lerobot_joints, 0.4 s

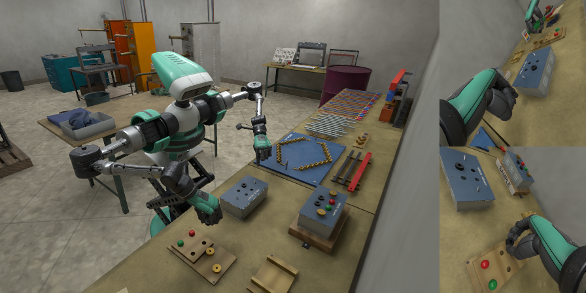R joints 127 81 -110 107 103 -59 -14, 519 -324 108, -3 -2 -100, 80 60 -3, 16, tips 15 32 125, 23 63 125, 7 63 125, -10 42 59, -22 41 54. L joints 132 69 -123 132 76 -23 22, 475 85 110, 22 -27 -94, -59 72 -35, 0, tips 21 -44 80, 18 -47 124, 6 -44 75, -10 -40 66, -22 -39 60. Torso joints 174. Base. Camera 936 -762 721, -56 68 -48, 78 63 -1
{"right_j1.pos": 127.2, "right_j2.pos": 81.3, "right_j3.pos": -110.2, "right_j4.pos": 106.8, "right_j5.pos": 102.6, "right_j6.pos": -58.9, "right_j7.pos": -14.0, "right_grip.pos": 16, "right_thumb_x.pos": 14.5, "right_thumb_y.pos": 32.2, "right_thumb_z.pos": 124.7, "right_index_x.pos": 23.1, "right_index_y.pos": 62.8, "right_index_z.pos": 125.3, "right_middle_x.pos": 6.6, "right_middle_y.pos": 62.8, "right_middle_z.pos": 125.1, "right_ring_x.pos": -10.0, "right_ring_y.pos": 41.6, "right_ring_z.pos": 59.4, "right_little_x.pos": -21.9, "right_little_y.pos": 41.2, "right_little_z.pos": 54.0, "left_j1.pos": 132.4, "left_j2.pos": 69.0, "left_j3.pos": -123.5, "left_j4.pos": 131.7, "left_j5.pos": 75.7, "left_j6.pos": -23.3, "left_j7.pos": 21.8, "left_grip.pos": 0, "left_thumb_x.pos": 20.9, "left_thumb_y.pos": -44.0, "left_thumb_z.pos": 80.3, "left_index_x.pos": 17.5, "left_index_y.pos": -46.7, "left_index_z.pos": 124.2, "left_middle_x.pos": 6.3, "left_middle_y.pos": -43.7, "left_middle_z.pos": 74.8, "left_ring_x.pos": -10.1, "left_ring_y.pos": -40.4, "left_ring_z.pos": 66.3, "left_little_x.pos": -22.2, "left_little_y.pos": -39.1, "left_little_z.pos": 59.8, "t1.pos": 174.4, "forward.pos": 0.0, "left.pos": 0.0, "turn_left.pos": 0.0}

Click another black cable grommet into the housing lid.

{"right_j1.pos": 133.1, "right_j2.pos": 72.8, "right_j3.pos": -115.2, "right_j4.pos": 120.9, "right_j5.pos": 85.6, "right_j6.pos": -56.9, "right_j7.pos": 24.7, "right_grip.pos": 1, "right_thumb_x.pos": 14.2, "right_thumb_y.pos": 37.9, "right_thumb_z.pos": 123.4, "right_index_x.pos": 23.7, "right_index_y.pos": 62.0, "right_index_z.pos": 124.7, "right_middle_x.pos": 5.7, "right_middle_y.pos": 60.0, "right_middle_z.pos": 123.9, "right_ring_x.pos": -10.5, "right_ring_y.pos": 41.1, "right_ring_z.pos": 60.1, "right_little_x.pos": -21.6, "right_little_y.pos": 41.2, "right_little_z.pos": 53.9, "left_j1.pos": 132.7, "left_j2.pos": 69.0, "left_j3.pos": -123.4, "left_j4.pos": 131.7, "left_j5.pos": 76.1, "left_j6.pos": -23.5, "left_j7.pos": 21.7, "left_grip.pos": 0, "left_thumb_x.pos": 21.6, "left_thumb_y.pos": -44.6, "left_thumb_z.pos": 80.0, "left_index_x.pos": 17.4, "left_index_y.pos": -47.4, "left_index_z.pos": 125.2, "left_middle_x.pos": 6.3, "left_middle_y.pos": -43.7, "left_middle_z.pos": 74.7, "left_ring_x.pos": -10.1, "left_ring_y.pos": -40.4, "left_ring_z.pos": 66.2, "left_little_x.pos": -22.2, "left_little_y.pos": -39.1, "left_little_z.pos": 59.7, "t1.pos": 172.9, "forward.pos": -0.1, "left.pos": 0.0, "turn_left.pos": 0.0}
